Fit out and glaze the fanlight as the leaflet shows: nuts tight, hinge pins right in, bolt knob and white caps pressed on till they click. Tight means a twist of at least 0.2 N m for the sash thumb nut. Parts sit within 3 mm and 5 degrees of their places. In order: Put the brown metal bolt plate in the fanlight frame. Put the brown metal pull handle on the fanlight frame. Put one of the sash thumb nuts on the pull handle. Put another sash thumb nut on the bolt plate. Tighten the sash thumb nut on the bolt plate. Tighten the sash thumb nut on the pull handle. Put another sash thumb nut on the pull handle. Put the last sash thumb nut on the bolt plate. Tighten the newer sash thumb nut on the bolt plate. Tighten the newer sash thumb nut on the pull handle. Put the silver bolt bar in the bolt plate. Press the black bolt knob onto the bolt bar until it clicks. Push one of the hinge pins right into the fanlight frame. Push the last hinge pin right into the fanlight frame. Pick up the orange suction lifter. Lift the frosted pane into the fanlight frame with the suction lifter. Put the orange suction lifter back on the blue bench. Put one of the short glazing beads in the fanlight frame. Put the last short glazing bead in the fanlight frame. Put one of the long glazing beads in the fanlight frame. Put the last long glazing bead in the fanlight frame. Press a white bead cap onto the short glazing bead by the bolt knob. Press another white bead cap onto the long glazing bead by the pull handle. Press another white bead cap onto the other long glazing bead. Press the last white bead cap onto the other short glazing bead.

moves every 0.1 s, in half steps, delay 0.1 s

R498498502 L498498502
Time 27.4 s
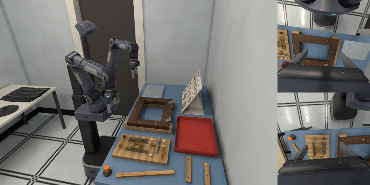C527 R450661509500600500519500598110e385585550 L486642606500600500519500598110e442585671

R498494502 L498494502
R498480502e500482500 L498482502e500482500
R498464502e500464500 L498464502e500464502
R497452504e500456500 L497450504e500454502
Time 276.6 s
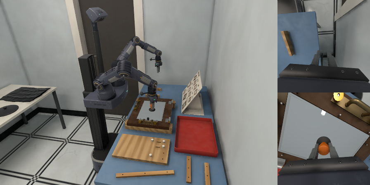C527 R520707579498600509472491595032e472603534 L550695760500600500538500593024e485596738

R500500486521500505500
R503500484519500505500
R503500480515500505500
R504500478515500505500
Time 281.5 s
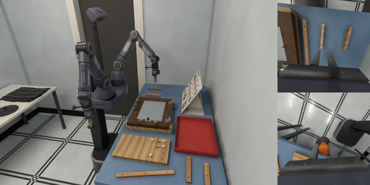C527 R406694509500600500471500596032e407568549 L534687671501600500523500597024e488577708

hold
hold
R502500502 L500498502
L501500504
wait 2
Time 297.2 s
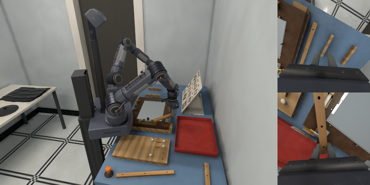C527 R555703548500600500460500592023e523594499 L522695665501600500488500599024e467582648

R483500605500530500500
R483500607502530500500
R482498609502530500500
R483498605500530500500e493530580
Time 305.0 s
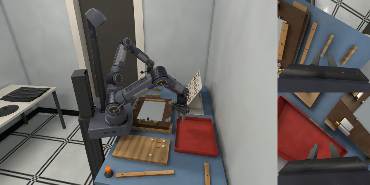C527 R572704520500600500443500582038e524597478 L522695665501600500488500599024e467582648

R527498395500474500500
R529498393500474500500
R529498393500472500500
R527500393500472500500
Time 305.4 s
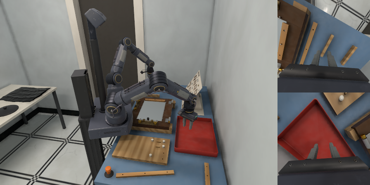C527 R578704497500600500428500569038e522600466 L522695665501600500488500599024e467582648

R529500393500472498500
R529500393500472500500e490530450
R529498395498472500500e494534452
R527500395498474500500
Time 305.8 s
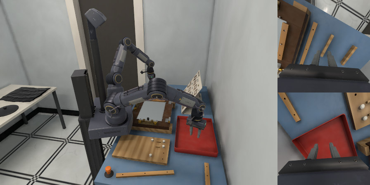C527 R585704475500600500415500553038e520606455 L522694665501600500488500599024e467582648

R527500393500472498500
R527504393500472500500
R526514403498472500500
R524530413498472500500
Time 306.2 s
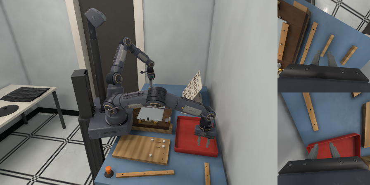C527 R591705453500600500406500534038e520614448 L522694665501600500488500599024e467582648

R518552436500482498500
R510568461
R503568482
R501550496
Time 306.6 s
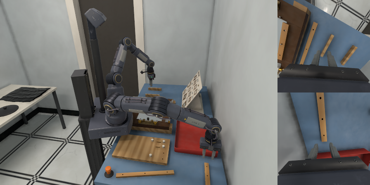C527 R594718443500600501404500527038e523626446 L522694665501600500488500599024e467582648

R500526500
hold
hold
R498498502
hold
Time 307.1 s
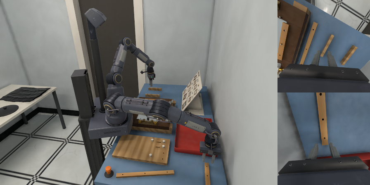C527 R594722443500600500404500527038e523629447 L522694665501600500488500599024e467582648

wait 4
R498500502
hold
R498498502
hold
hold
R495514505
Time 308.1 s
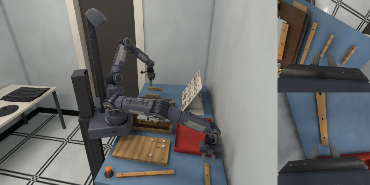C527 R594722443500600500404500527038e523628447 L522694665501600500488500599024e467582648

R491528507
R491534505
R496530501
R498518500
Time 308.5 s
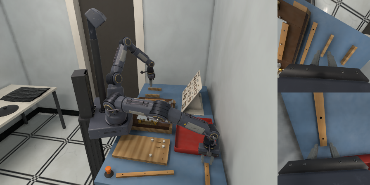C527 R593728444500600500404500527038e524632447 L522694665501600500488500599024e467582648

R498506500
hold
R498498500500500500473
hold
hold
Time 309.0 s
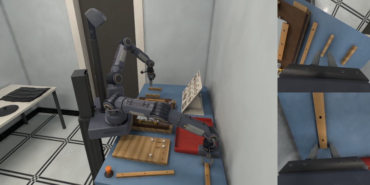C527 R593729444500600500404500527038e524633447 L522694665501600500488500599024e467582648

hold
hold
hold
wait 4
R498474502
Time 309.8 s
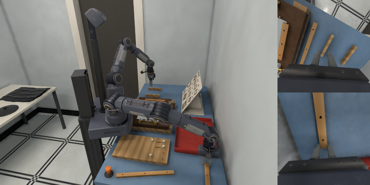C527 R593729444500600500404500527023e524633447 L522694665501600500488500599024e467582648

R498444502
R498414502e488452496
R495396503e481442495
R487390516
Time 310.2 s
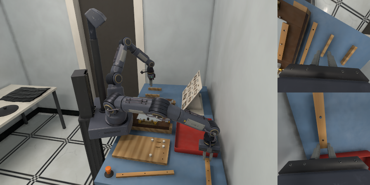C527 R593714444501600500404501527023e521622446 L522694665501600500488500599024e467582648

R479400531500504500500
R469428544500518502500
R463454553500532502500
R458478562500538500500
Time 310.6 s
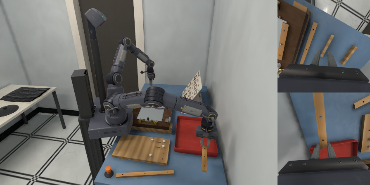C527 R587698453500600500408500539023e515607447 L522695665501600500488500599024e467582648

R452488573500538500500
R445494576500538500500
R445496578502538500500
R445498580502540500500
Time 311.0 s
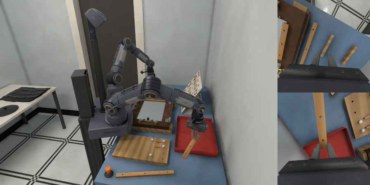C527 R577696469501600500422501563023e511596452 L522695665501600500488500599024e467582648

R446500582502540500500e492468527
R446498581500540500500e493472529
R447498579500538502500
R445498580500538500500
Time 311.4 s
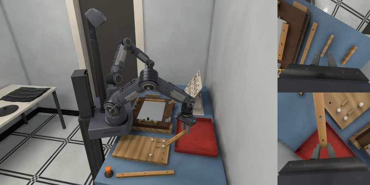C527 R565696486501600500444501583023e510589459 L522695665501600500488500599024e467582648

R445498580500538500500
R445498578502538500500
R447498579502540500500
R445500580500540500500
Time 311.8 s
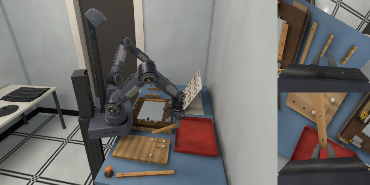C527 R554696503501600500469500595023e509583468 L522695665501600500488500599024e467582648

R444500582500540502500
R445498578502538502500
R447500579502538500500
R450502573500538500500
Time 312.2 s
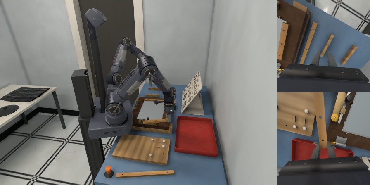C527 R543697520501600500497500600023e509579480 L522695665501600500488500599024e467582648

R453504567500538500500
R458512558500534500500e508498548
R463520551502526500500
R476534533502514500500
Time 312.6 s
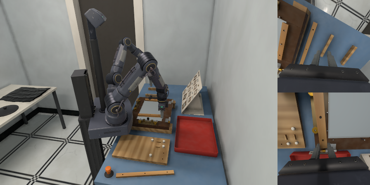C527 R534699534501600500521500598023e510579492 L522695665501600500488500599024e467582648

R485540516
R493526505
R498508500
hold
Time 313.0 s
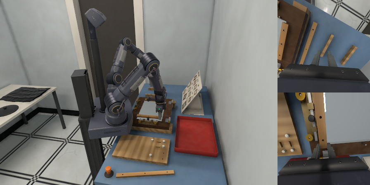C527 R532705536501600500524500597023e513581496 L522695665501600500488500599024e467582648

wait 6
R498500498
R499500496
hold
hold
hold
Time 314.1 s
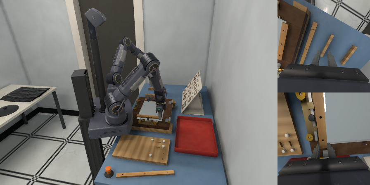C527 R533705536501600500524500597023e513581496 L522695665501600500488500599024e467582648

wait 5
R498502500
R496506499
R496508499500500498500
R496508499
R498508498
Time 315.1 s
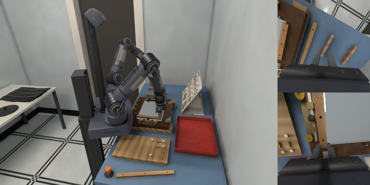C527 R532707536501600500524500597023e514582498 L522695665501600500488500599024e467582648

R498510498
R498510498
R498510500
R498508498
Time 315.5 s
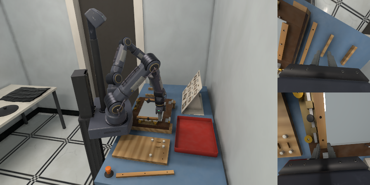C527 R532709536501600500524500597023e515583499 L522695665501600500488500599024e467582648

R498508498
R498510498
R498510498
R498510498
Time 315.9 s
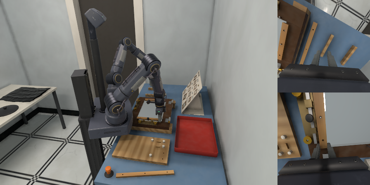C527 R532711536501600500524500597023e516584501 L522695665501600500488500599024e467582648

R498508498
R498510498
R498498498500500500500
hold
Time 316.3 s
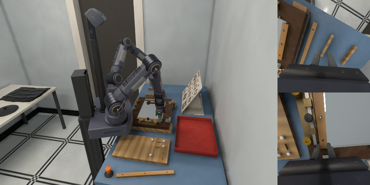C527 R532712536501600500524500597023e516585501 L522695665501600500488500599024e467582648

hold
hold
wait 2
R500498498500500498514
R500498498500500498508
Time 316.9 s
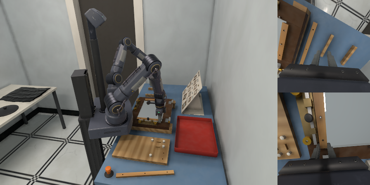C527 R532712536501600500524500597023e516585501 L522695665501600500488500599024e467582648

hold
hold
hold
hold
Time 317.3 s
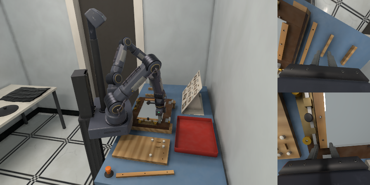C527 R532712536502600500524500597031e516584501 L522695665501600500488500599024e467582648

hold
hold
R498486498
R498470498
R498452498
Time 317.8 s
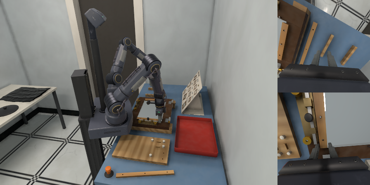C527 R532710536502600500524500597031e514583499 L522695665501600500488500599024e467582648

R496444497
R498452500
R498468500
R498482500
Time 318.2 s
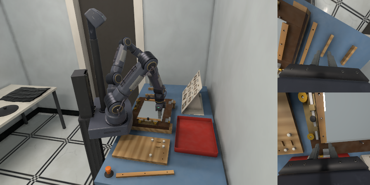C527 R532700536502600500523500597031e509578494 L522695665501600500488500599024e467582648

hold
hold
hold
hold
B499500499
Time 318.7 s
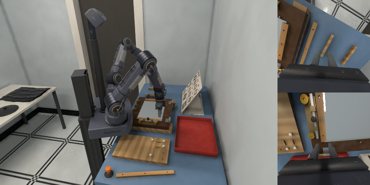C527 R532699536502600500524500597031e509577494 L522695665501600500488500599024e467582648

B493501491
R498498498 B481504475
R494498497500500500500 B467507458
R492496497 B455509445
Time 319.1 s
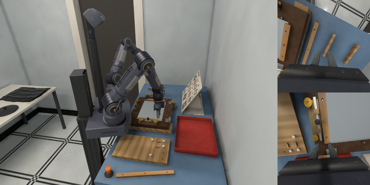C527 R524699530501600500530500595031e497577490 L523695659500600500495500600024e466582646

B449510437
B447512432
B449512435
B454510442
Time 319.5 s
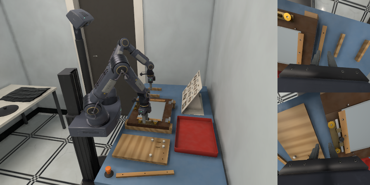C527 R497698515501600500548500588031e464577481 L521694643501600500514500599024e463582641

B465507455
B478504471
hold
hold
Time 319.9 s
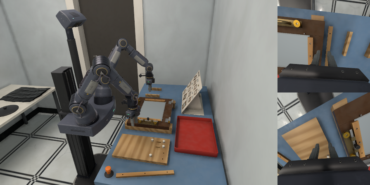C527 R483698511501600499556500583031e448578479 L519694635501600500523500597024e462582638

hold
hold
hold
R496492499 L514508500500500500514
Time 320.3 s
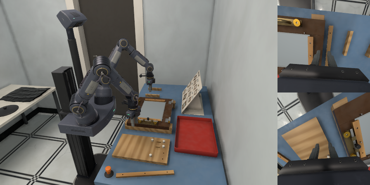C527 R484699511501600499556500583031e448577479 L519695635501600500523500597024e462582638

R498488498 L538520502
R500490498 L562534504500498500500
L576544506
L584552507500498500500
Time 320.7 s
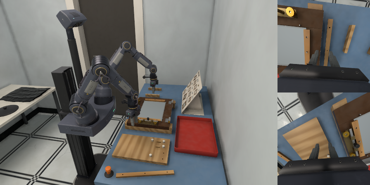C527 R484697510501600499556500583031e447577479 L532702637500600500522500598038e472591639

L580554507
L566560505502498498500
L550566502
L526558502
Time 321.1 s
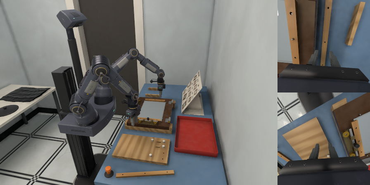C527 R484697511501600499556500583031e447577479 L546715638500600500521500598038e485607638

L508544501
L498524500
hold
hold
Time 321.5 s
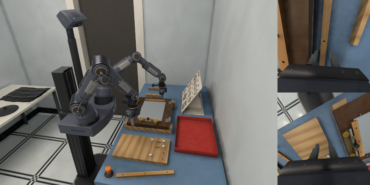C527 R484697511501600499556500583031e447577479 L547721638500600500521499598038e487612638

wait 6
L499498496
hold
hold
hold
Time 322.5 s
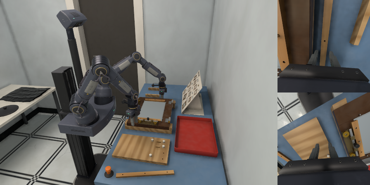C527 R484697511501600499556500583031e447577479 L548721638500600500521499598038e487612638

L494512497
L494528497
L494536499
L498532500
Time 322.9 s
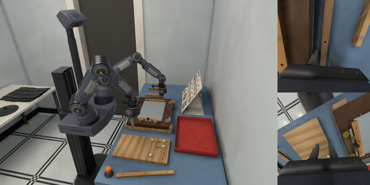C527 R484697511501600499556500583031e447577479 L547726638500600500521500598038e489615638

L498518500
hold
hold
L498496498500500500473
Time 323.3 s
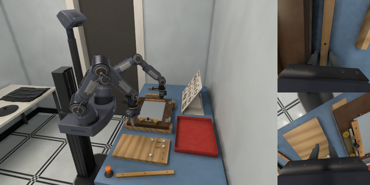C527 R484697511501600499556500583031e447577479 L547729638500600500520499598038e489617638

hold
L498498498
hold
hold
hold
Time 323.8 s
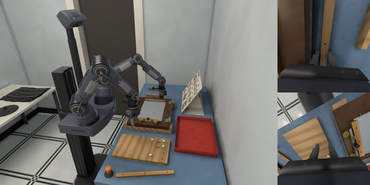C527 R484697511501600499556500583031e447577479 L547729638500600500521500598023e489617638

hold
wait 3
L498474500
L498448498
L499418496
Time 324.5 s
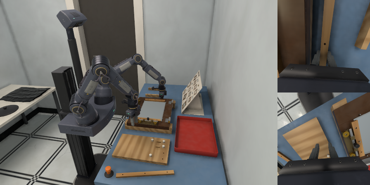C527 R484697511501600499556500583031e447577479 L547726638500600500520500598023e488613638

L496402489e472444499
L496410475500508500500
L496432461500516500500
L497456453500526500500
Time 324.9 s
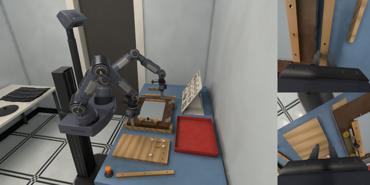C527 R484697511501600499556500583031e446577479 L547708634501600500524499597023e483602636

L495474455500532502500
L495486453500536502500
L496490449500538500500
L497494445500538500500
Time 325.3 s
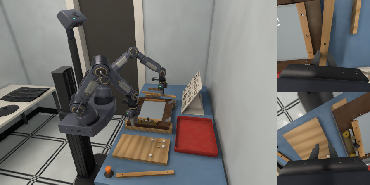C527 R484697511501600499556500583031e447577479 L547703624500600500547500588023e483599634

L497494441500538500500
L495498441500536500500
L496498439500536500500
L495498441500536500500
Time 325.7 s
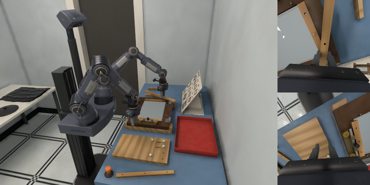C527 R484697510501600499556500583031e447577479 L546703612500600500569500572023e485599630

L496498439500538500500
L495498441500538500500
L496498439500538500500
L495498441500536500500
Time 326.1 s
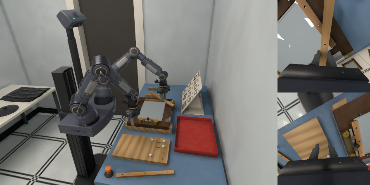C527 R484697510501600499556500583031e446577479 L546703599500600500587500550023e487600625

L493498440500536500500
L495498441500536498500
L496496439500538498500
L495496441500538500500
